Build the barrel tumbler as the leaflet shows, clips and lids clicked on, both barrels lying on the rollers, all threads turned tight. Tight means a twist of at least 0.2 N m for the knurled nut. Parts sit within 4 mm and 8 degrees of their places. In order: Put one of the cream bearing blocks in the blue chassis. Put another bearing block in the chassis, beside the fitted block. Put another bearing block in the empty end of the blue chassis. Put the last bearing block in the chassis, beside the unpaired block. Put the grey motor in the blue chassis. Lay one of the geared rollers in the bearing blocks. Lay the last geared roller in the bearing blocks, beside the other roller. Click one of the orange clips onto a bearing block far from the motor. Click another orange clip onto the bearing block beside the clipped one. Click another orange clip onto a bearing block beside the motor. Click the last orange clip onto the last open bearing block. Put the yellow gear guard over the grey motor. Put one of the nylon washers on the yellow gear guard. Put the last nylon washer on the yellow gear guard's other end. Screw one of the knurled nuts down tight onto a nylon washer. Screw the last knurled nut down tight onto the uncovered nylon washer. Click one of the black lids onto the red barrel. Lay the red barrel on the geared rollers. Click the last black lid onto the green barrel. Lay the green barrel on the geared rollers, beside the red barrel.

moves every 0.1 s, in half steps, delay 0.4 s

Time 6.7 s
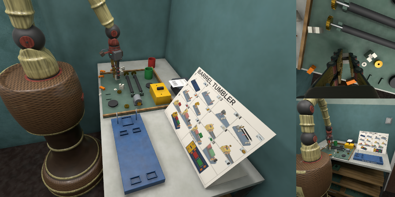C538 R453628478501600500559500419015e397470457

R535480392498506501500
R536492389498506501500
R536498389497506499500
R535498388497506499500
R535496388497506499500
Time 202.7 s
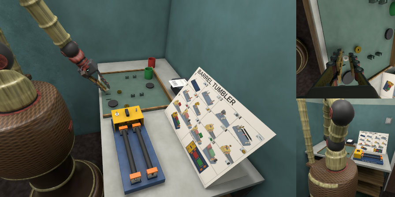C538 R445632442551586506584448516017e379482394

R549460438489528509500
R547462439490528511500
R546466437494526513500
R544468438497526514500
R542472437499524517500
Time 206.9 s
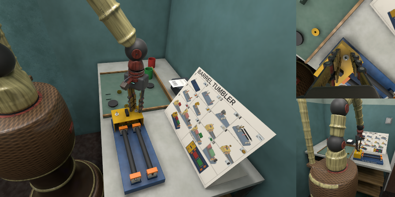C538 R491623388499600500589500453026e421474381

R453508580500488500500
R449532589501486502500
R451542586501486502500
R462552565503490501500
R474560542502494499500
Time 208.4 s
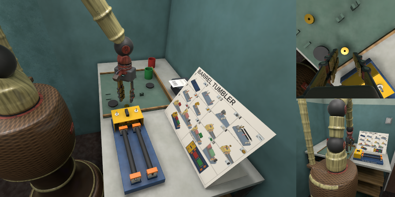C538 R476630414500600500594500466041e417476394

R496546498
R496538498
R496526498
hold
hold
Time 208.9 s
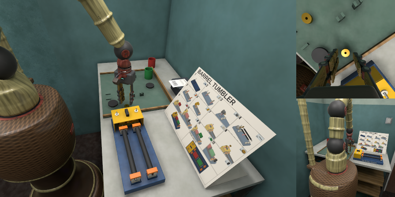C538 R475636415499600500594501466041e420480395

R499496498
R499498498500500500475
hold
hold
hold
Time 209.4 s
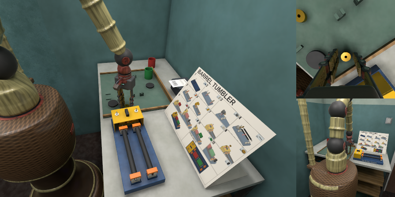C538 R475642415500600500594500466041e424484397

hold
hold
hold
hold
hold
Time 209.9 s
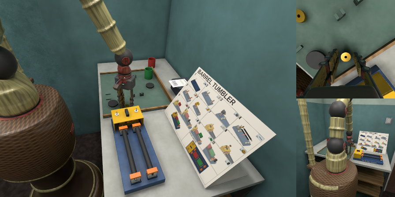C538 R475643415499600500594500466037e424484397

hold
hold
hold
R498474497
R498450497
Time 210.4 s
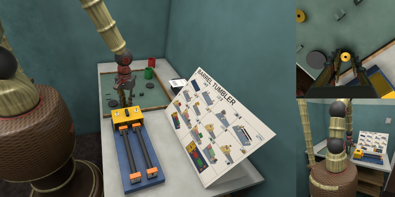C538 R475643415499600500594500466025e424484397

R498422492502494499500
R493410481500484500500
R494408464500468500500
R490420445498452501500
R489436432498438501500
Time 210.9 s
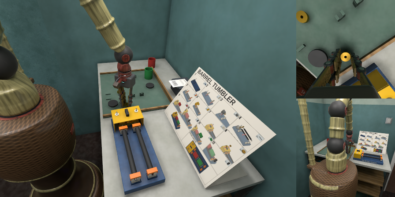C538 R475636415500600500594500467024e418479394

R485452425498430501500
R483460422498426501500
R485460420497426499500
R485460420497426499500
R484466423497430499500
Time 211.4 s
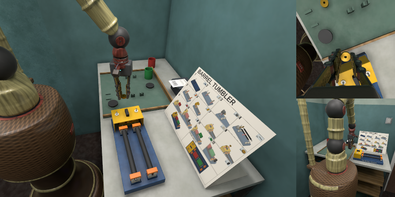C538 R473616403500600501600500506024e403469384

R484490439498444501500
R491516459498462501500
R496534479497480502500
R500536493497492499500
R497522499
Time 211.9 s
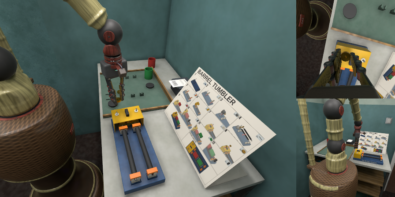C538 R469608383500600501577499564024e394465377

hold
hold
hold
R499508498
R499518498
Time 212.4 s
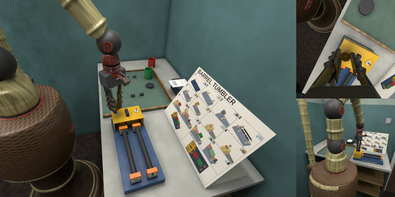C538 R468615380500600500567500574024e399467377

R499518498
R499512498
R497514499
R496516498
R496510498
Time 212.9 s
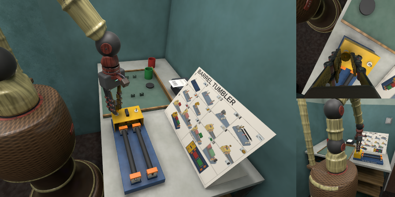C538 R468617380500600500568500574024e401468377

hold
hold
R496500498501524502500
R496500498501552502500
R496500498500580500500
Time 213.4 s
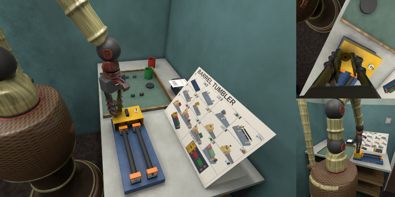C538 R468621380500600500568500574024e403469377

R496500498500600500500
R496500498501610502500
R496500498501612502500
R496500498502612499500
R496500498502612499500
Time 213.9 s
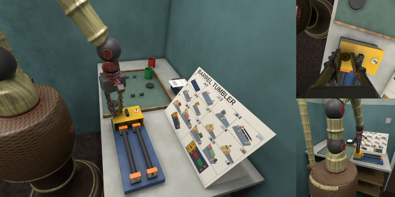C538 R468621380500600500592500540024e403469377

R496500498503612501500
R496500498501612502500
R496500498501614502500
R496500498503614501500
R496500498502612499500
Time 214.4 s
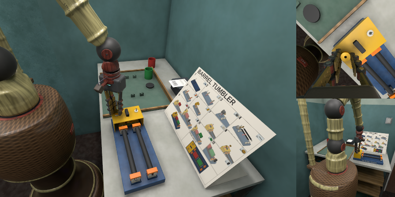C538 R468621380500600500583500444024e403469377

R496500498502612499500
R496500498503612501500
R496500498503612501500
R496500498502612499500
R496500498502612499500
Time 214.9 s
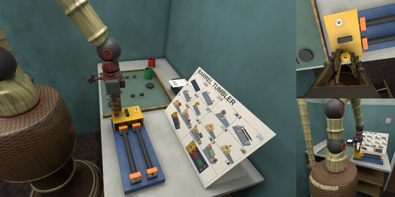C538 R468621380500600500496500400024e403469377

R496500498502614499500
R496500498502614499500
R496500498502612499500
R496500498502612499500
R496500498502612499500
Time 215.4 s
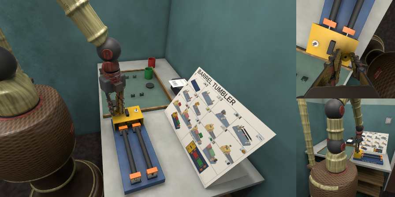C538 R468621380500600500414500450024e403469377

R496500498500612500500
R496500498500612500500
R496500498502610499500
R496500498502594499500
R496500498501570502500
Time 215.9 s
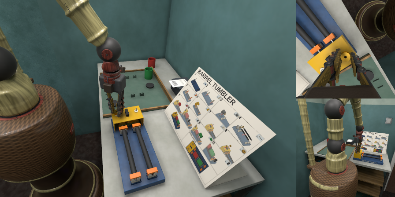C538 R468621380500600500412500547024e403469377

R496500498501538502500
hold
R496500498500504500500
hold
hold
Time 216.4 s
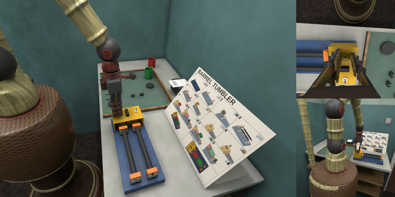C538 R468621380500600500472500596024e403469377

R496500498501500502510
R496500498500500500507
R496500498500500500500
hold
R496500498
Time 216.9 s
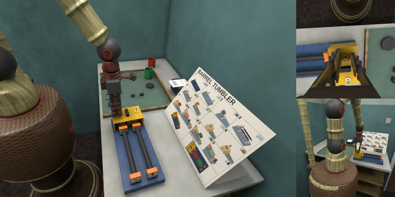C538 R468621380500600500474500597024e404469377

hold
R497498499500496500500
R499496498500476500500
R499496498500452500500
R499496498500426500500
